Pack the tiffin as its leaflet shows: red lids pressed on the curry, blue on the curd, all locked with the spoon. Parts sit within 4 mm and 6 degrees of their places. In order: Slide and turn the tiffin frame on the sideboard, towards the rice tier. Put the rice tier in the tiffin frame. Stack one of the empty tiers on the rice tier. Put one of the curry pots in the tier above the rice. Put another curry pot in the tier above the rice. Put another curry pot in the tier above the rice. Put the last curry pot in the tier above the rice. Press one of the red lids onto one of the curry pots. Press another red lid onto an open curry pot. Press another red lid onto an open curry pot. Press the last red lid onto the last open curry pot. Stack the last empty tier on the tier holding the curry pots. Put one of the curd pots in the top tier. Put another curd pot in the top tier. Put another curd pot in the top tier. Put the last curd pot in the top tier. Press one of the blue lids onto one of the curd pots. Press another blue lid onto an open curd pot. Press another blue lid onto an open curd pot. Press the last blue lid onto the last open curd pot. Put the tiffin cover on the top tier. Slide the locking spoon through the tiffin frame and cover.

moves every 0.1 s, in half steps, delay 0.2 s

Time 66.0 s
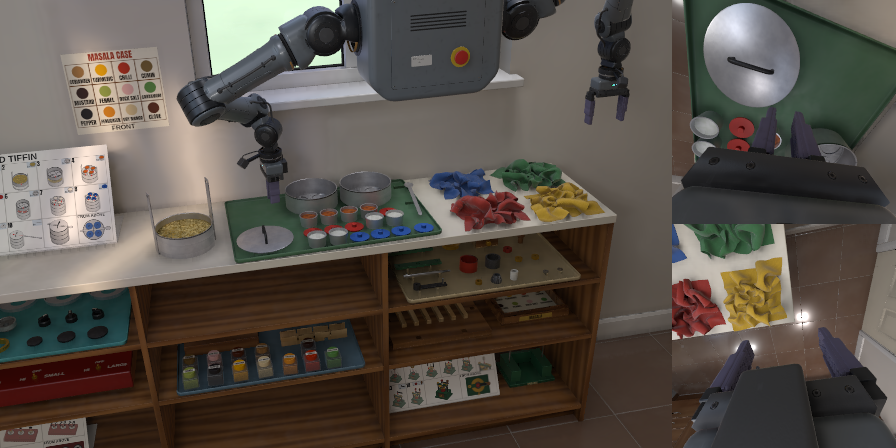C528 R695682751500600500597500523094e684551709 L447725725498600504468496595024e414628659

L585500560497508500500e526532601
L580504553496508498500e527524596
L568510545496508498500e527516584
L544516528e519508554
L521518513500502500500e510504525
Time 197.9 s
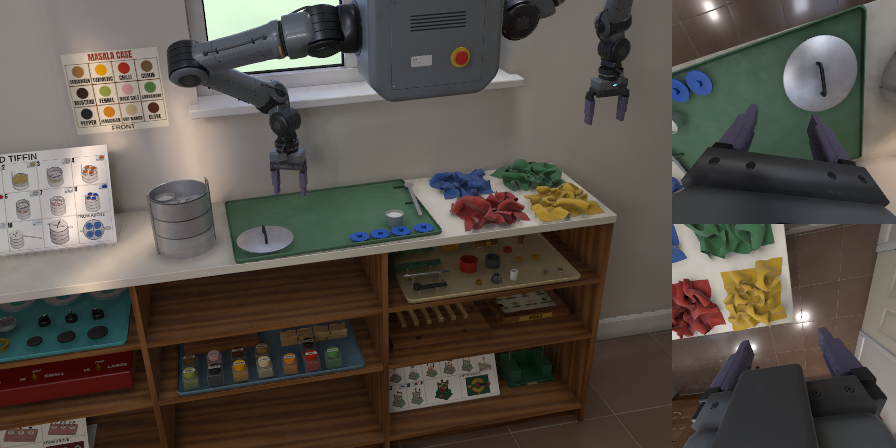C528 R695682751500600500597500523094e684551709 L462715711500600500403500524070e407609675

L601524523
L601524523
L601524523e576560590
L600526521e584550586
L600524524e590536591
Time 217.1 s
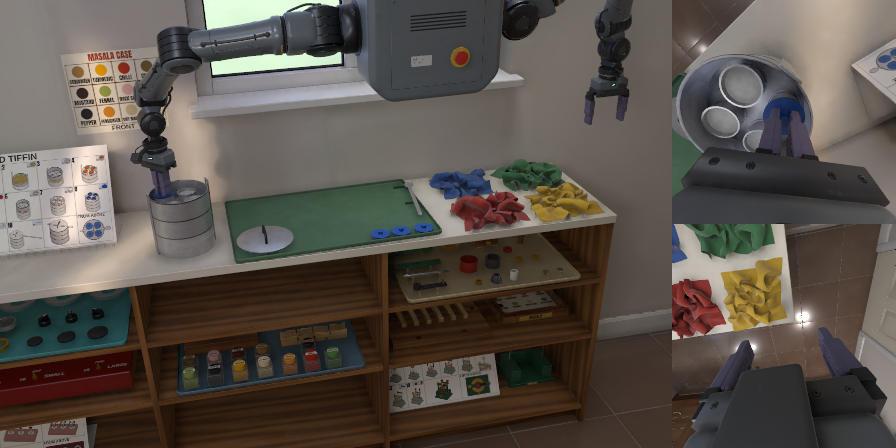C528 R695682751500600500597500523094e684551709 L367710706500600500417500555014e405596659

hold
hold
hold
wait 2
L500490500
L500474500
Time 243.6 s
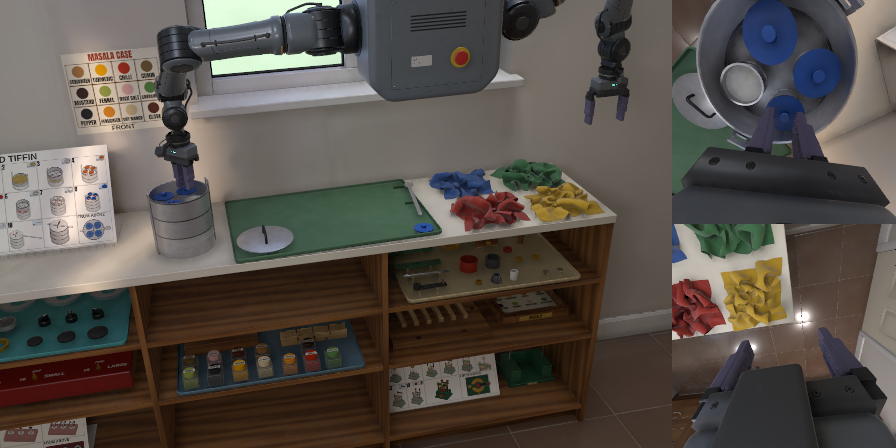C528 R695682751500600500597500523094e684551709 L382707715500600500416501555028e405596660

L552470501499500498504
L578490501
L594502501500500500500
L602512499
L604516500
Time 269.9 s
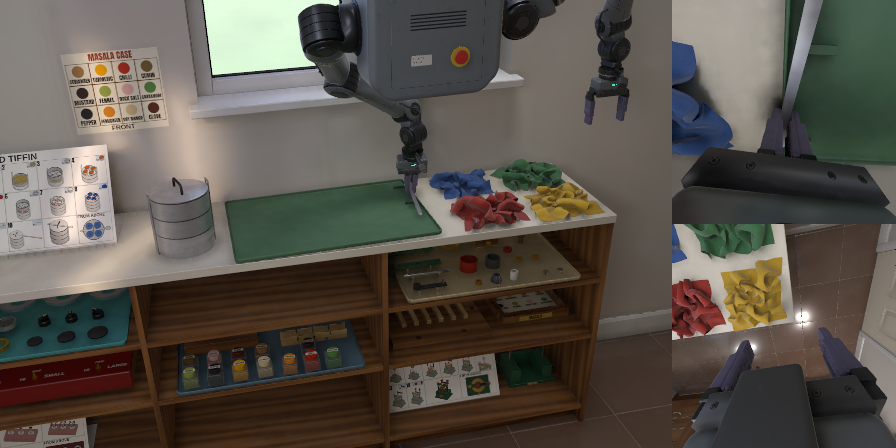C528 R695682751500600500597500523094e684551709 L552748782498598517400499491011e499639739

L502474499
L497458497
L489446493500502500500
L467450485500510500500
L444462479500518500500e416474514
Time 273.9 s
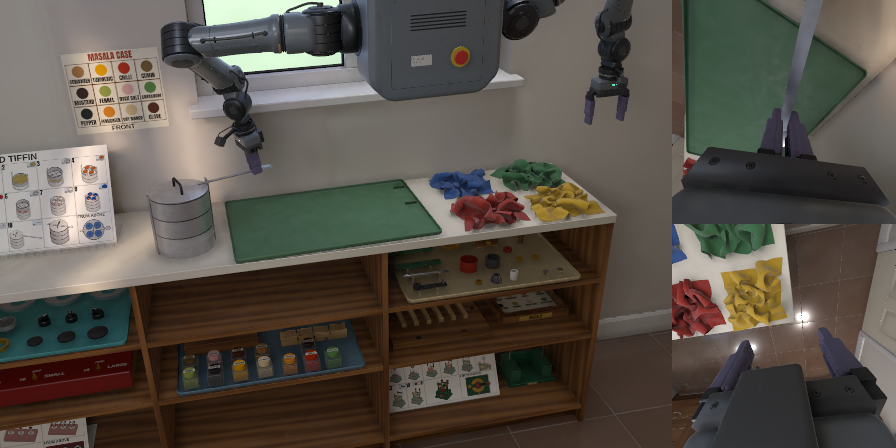C528 R695682751500600500597500523094e684551708 L430706734515598509450500587011e405595670

L431500461500498500500
L433500462
L435500462
L448500468
L463500476
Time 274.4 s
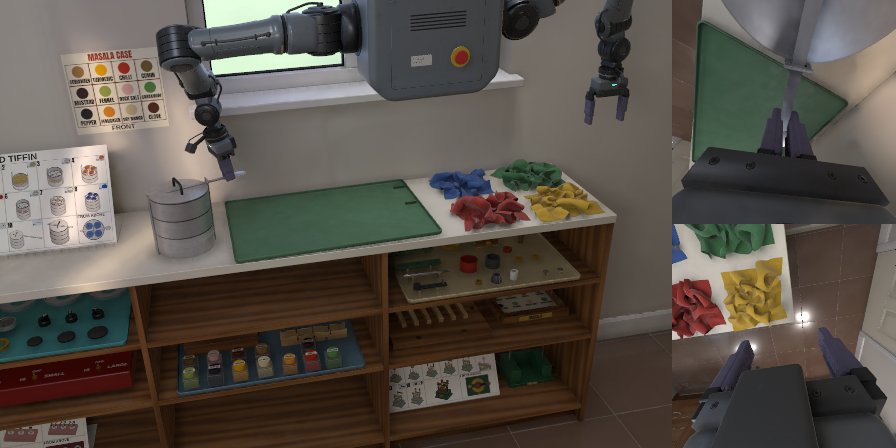C528 R695682751500600500597500523094e684551708 L411706723515598509449500586011e406595657

L472500484
L480500488500500500510
L488502492500500500506
L495502497
hold
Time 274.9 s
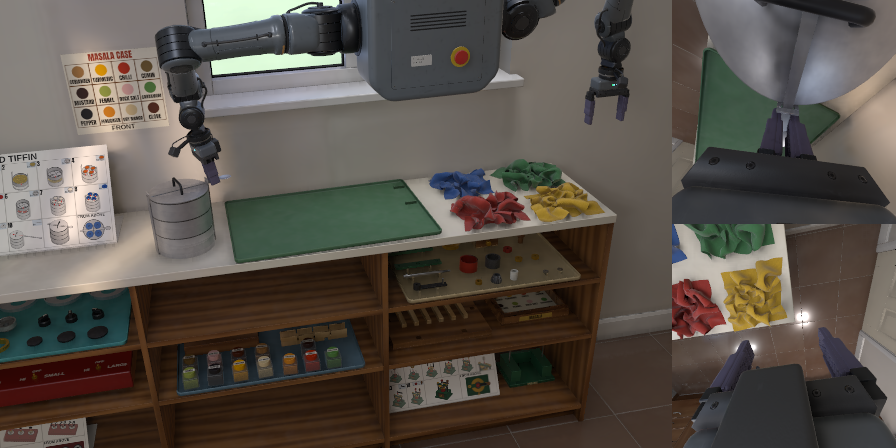C528 R695682751500600500597500523094e684551708 L402707717515598509449500586011e406594653

hold
hold
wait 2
L500488500
L501476502
L507474505498500501500
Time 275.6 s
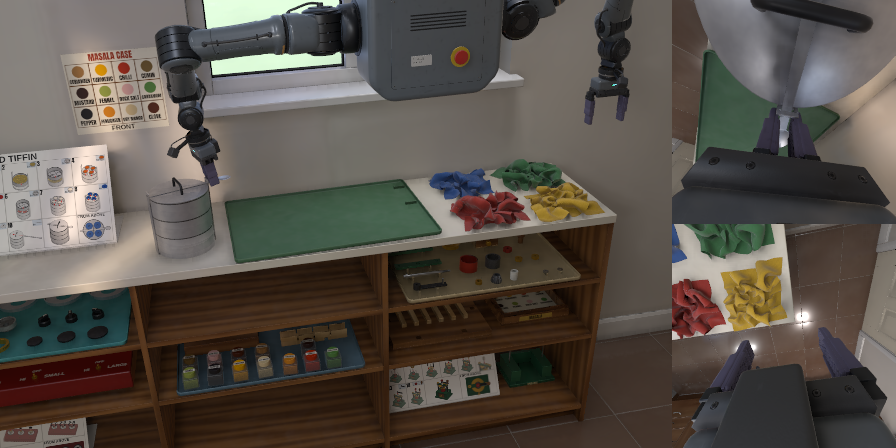C528 R695682751500600500597500523094e684551708 L402706717515598509449500586017e406594653

L516478510497500505500
L536488522493500511500
L555498532491500515500
L560502536490500516500
L554506531491500515500
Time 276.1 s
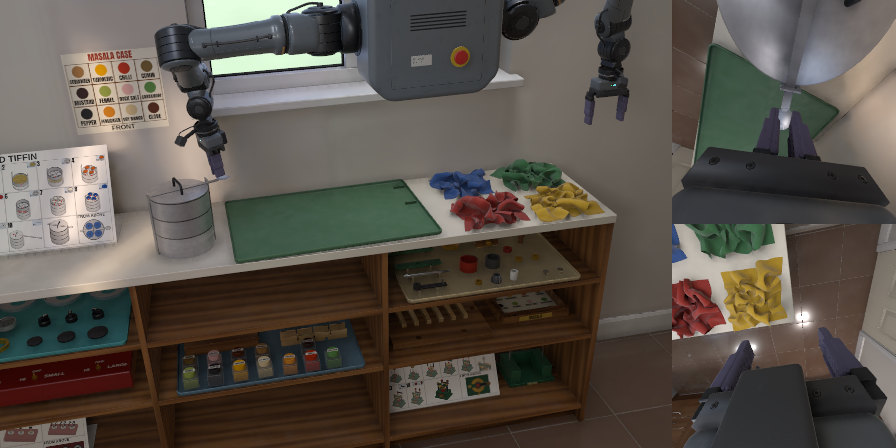C528 R694682751500600500597500523094e684551709 L408701721509599506449500586017e406594652

L535520520495500509500
R500500500 L515530509e495500538
L495524497498500501500
L482510491
L479504484
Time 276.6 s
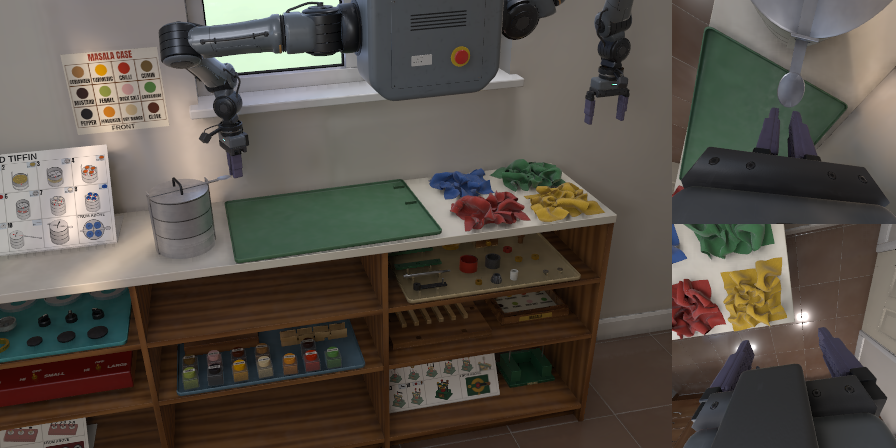C528 R695682751500600500597500523094e684551709 L418706726500600500449500586017e405595666

L479500487
L480500488
L484500490
L489500493
hold
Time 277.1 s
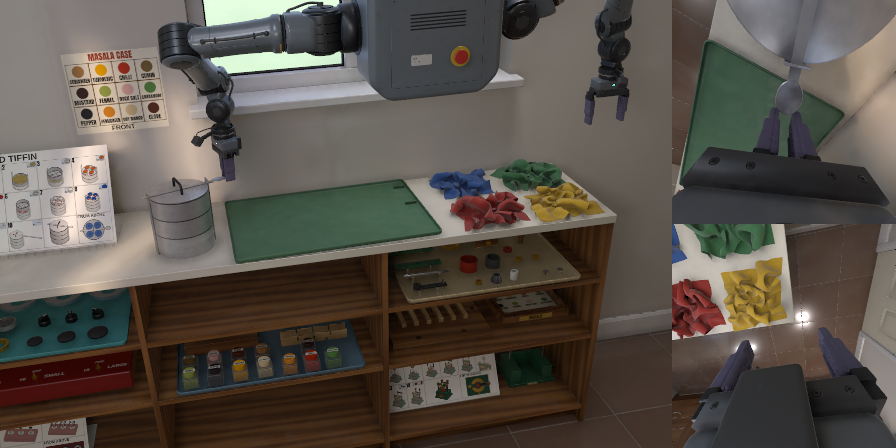C528 R695682751500600500597500523094e684551709 L412707723500600500449500586017e405594663

hold
hold
L509498505
L516494510500500500540
L522482511500500500540
L522468508500500500540
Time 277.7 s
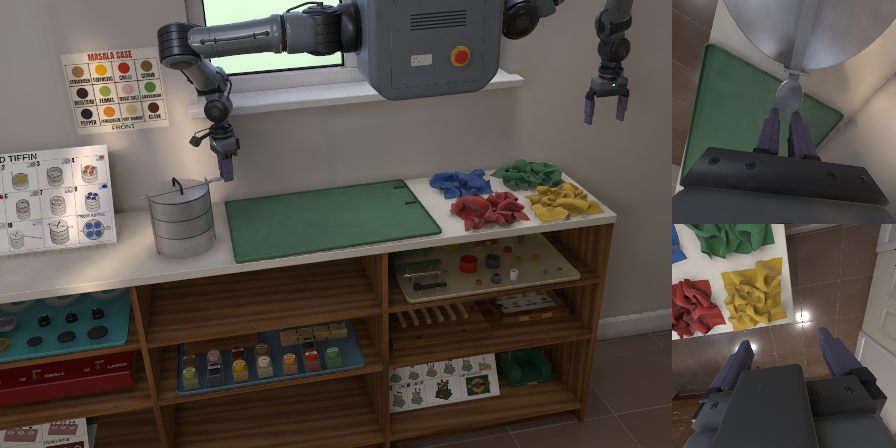C528 R695682751500600500597500523094e684551709 L412706723500600500449500586017e405594663

L516450497500500500540
L507436484500500500540
L502422477500500500531
L502416477
L502424480
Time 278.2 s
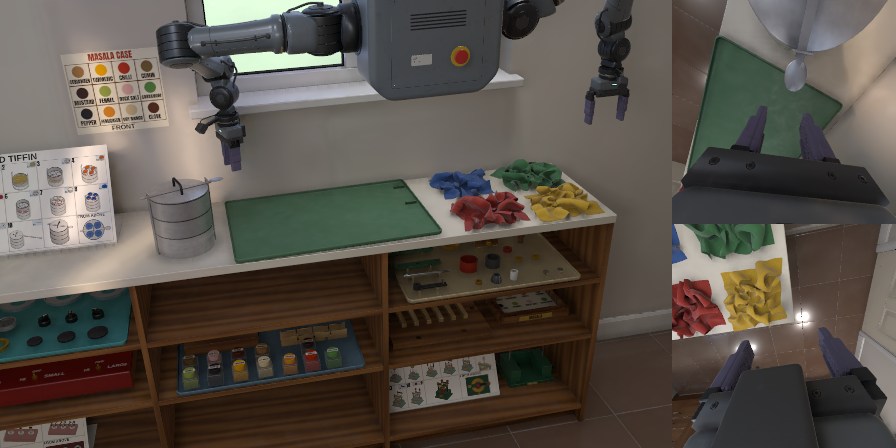C528 R695682752500600500597500523094e684551709 L416695723500600501449499586054e405593658

L503438482
L501458486
L499474493
L500488497
hold
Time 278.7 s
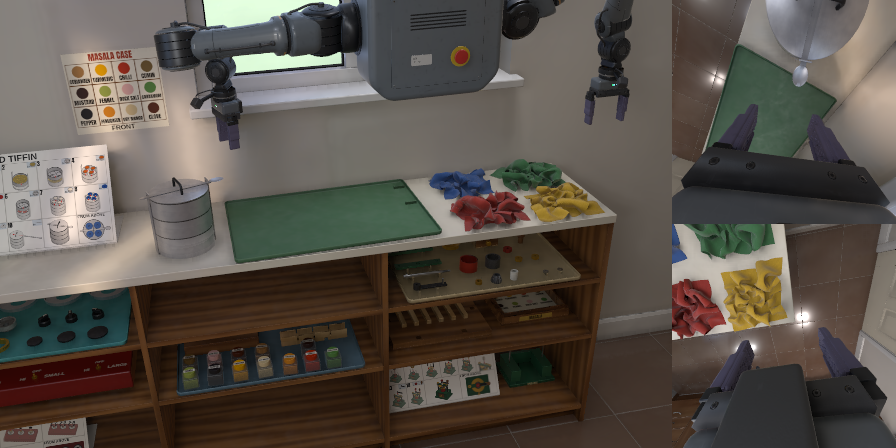C528 R695682751500600500597500523094e684551709 L417677717500600501449499586070e408592647

hold
hold
hold
hold
hold
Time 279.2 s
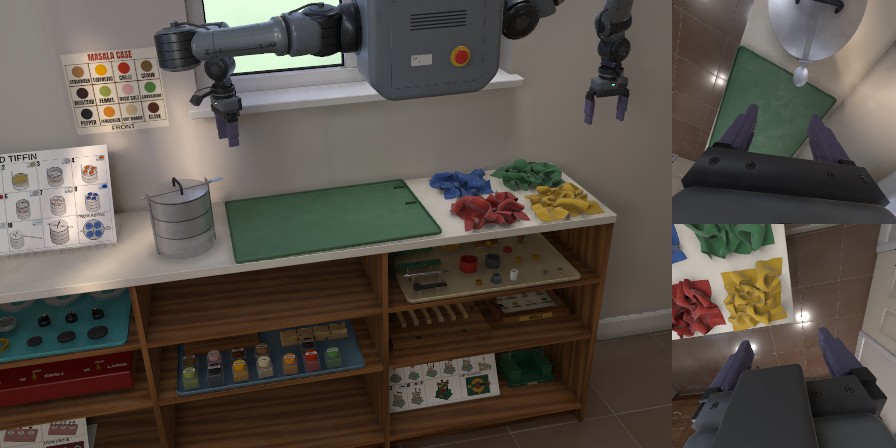C528 R695682751500600500597500523094e684551709 L417675717500600500449499586070e408592647

hold
hold
hold
hold
hold
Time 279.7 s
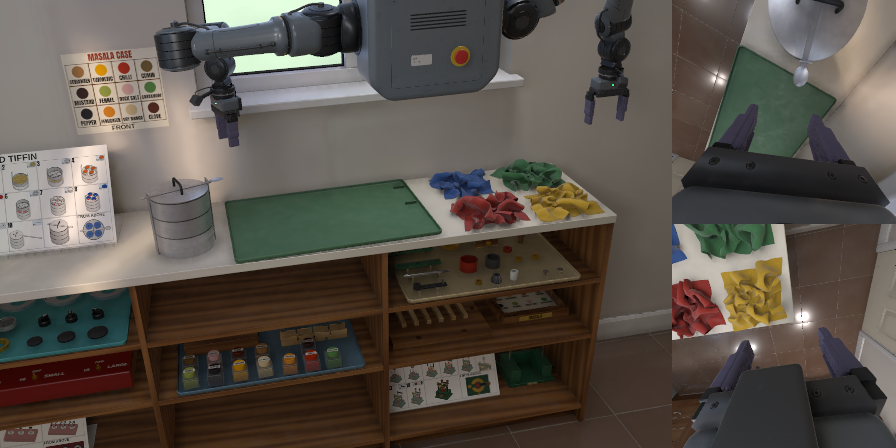C528 R695682751500600500597500523094e684551709 L417675717500600500449500586070e408592647

done
